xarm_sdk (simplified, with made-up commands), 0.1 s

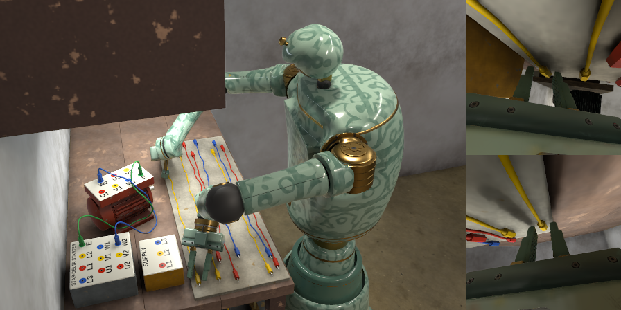R 538 -389 31, 10 -75 -65, 99 13 0, 22. L 457 214 30, 26 72 -64, -94 35 0, 31. Base. Camera 474 1096 1020, -11 -82 -56, -99 13 0
right.set_servo_cartesian([538.0, -388.9, 31.2, 179.7, 49.5, 97.5])
right.set_gripper_position(171)
left.set_servo_cartesian([456.7, 213.8, 29.8, 179.7, 50.2, -110.5])
left.set_gripper_position(240)
base.move(0.0, 0.0, 0.0)

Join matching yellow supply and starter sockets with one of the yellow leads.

right.set_servo_cartesian([538.3, -389.1, 28.7, 179.7, 49.4, 97.5])
right.set_gripper_position(175)
left.set_servo_cartesian([456.1, 214.0, 27.9, 179.8, 50.2, -110.5])
base.move(-0.1, 0.0, 0.0)
